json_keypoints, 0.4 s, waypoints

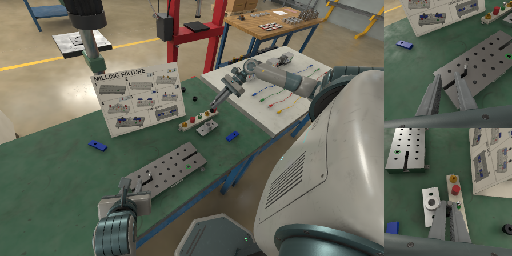R 455 -439 990, 33 56 -76, 85 -52 -1, 9. L 479 113 992, 48 -54 -69, -75 -66 0, 28. Camera 220 255 1603, 29 -60 -75, -84 -54 10
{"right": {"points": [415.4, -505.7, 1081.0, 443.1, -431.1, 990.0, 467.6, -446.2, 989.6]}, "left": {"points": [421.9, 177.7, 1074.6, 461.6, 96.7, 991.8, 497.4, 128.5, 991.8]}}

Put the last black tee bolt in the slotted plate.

{"right": {"points": [350.2, -334.4, 1051.2, 390.4, -259.8, 965.6, 406.4, -271.9, 964.9]}, "left": {"points": [422.0, 177.5, 1074.6, 461.6, 96.5, 991.9, 497.5, 128.3, 991.8]}}
